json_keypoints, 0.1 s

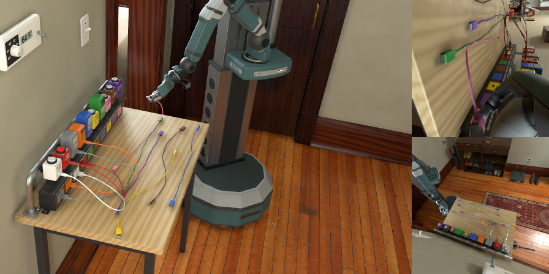R 89 -591 70, -48 -56 -68, 76 -65 0, 5, tips 18 32 107, 18 60 108, 7 45 63. Base. Camera 1899 -1476 1216, -69 47 -55, 49 86 11
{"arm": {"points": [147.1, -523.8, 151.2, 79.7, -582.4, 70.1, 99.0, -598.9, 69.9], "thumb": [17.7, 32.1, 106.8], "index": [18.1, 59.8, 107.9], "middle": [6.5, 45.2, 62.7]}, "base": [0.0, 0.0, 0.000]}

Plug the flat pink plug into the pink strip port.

{"arm": {"points": [172.4, -558.5, 137.6, 109.0, -621.3, 56.7, 124.8, -633.6, 56.4], "thumb": [17.7, 36.6, 104.3], "index": [19.1, 54.3, 105.4], "middle": [6.6, 45.0, 62.8]}}
